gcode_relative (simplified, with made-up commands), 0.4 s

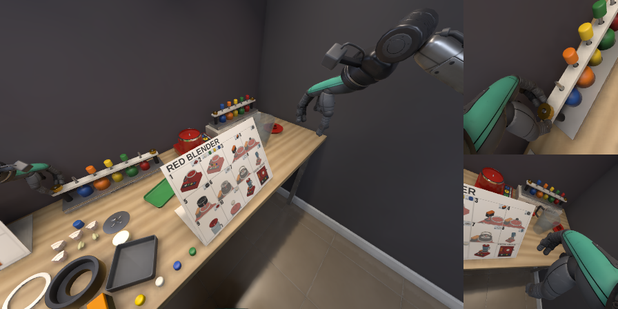R 497 -217 367, -1 1 -100, 97 26 -1, 63, tips 15 7 125, 24 85 125, 6 85 125, -10 40 66, -22 39 59. L 484 665 113, 0 -1 -100, -98 -19 0, 31, tips 15 -23 124, 24 -70 125, 6 -69 125, -10 -42 56, -22 -41 51. Base. Head 0 36. Camera 111 0 571, 78 0 -63, 0 -100 0

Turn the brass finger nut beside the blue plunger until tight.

T1 G91 G1 X0.0 Y0.0 Z0.0 A0.0 B0.0 C0.0 S62.9
T2 G91 G1 X0.5 Y-0.5 Z0.6 A0.0 B0.2 C25.4 S36.6
T2 M100 (middle) 0.0 -1.0 0.1
T2 M100 (ring) 0.1 1.7 4.3
T2 M100 (little) 0.9 1.3 4.2
